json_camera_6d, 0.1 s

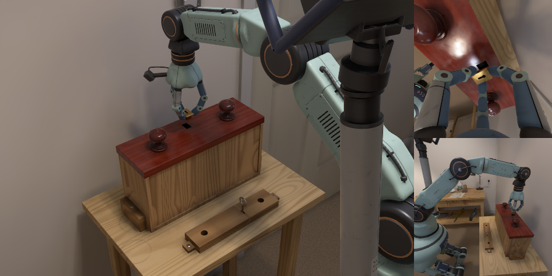R -57 -73 1313, 2 82 58, 38 -54 75, 27, tips 0 -22 146, 18 11 146, -19 10 146. Base. Camera 1673, -1 -82 -58
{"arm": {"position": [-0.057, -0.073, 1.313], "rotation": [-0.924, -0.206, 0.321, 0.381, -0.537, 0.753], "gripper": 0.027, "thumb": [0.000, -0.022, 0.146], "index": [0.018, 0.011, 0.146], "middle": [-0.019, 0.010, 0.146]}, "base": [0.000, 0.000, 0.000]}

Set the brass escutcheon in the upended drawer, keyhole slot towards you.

{"arm": {"position": [-0.057, -0.073, 1.313], "rotation": [-0.926, -0.207, 0.317, 0.378, -0.539, 0.753], "gripper": 0.013, "thumb": [0.000, -0.015, 0.144], "index": [0.014, 0.008, 0.144], "middle": [-0.011, 0.003, 0.142]}, "base": [0.000, 0.000, 0.000]}
